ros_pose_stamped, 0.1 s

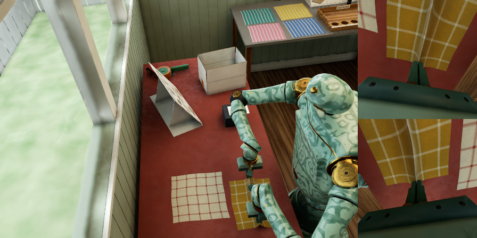R 359 -43 50, 0 0 -100, 100 3 0, 2. L 360 191 49, 0 -1 -100, -100 -3 0, 2. Base. Camera 591 856 1353, 5 -72 -70, -99 3 -11
right_pose: {position: {x: 0.3593, y: -0.0427, z: 0.0499}, orientation: {x: 0.697, y: 0.717, z: 0.001, w: 0.001}}
right_gripper: {position: 0.0020}
left_pose: {position: {x: 0.3605, y: 0.1913, z: 0.0490}, orientation: {x: 0.717, y: -0.697, z: 0.003, w: 0.004}}
left_gripper: {position: 0.0019}
base: {forward: 0.0000, left: 0.0000, turn_left: 0.000}

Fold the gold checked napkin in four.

right_pose: {position: {x: 0.3712, y: -0.0429, z: 0.0685}, orientation: {x: 0.697, y: 0.717, z: 0.000, w: 0.001}}
right_gripper: {position: 0.0000}
left_pose: {position: {x: 0.3724, y: 0.1911, z: 0.0675}, orientation: {x: 0.717, y: -0.697, z: 0.002, w: 0.005}}
left_gripper: {position: 0.0000}
base: {forward: 0.0000, left: 0.0001, turn_left: 0.000}
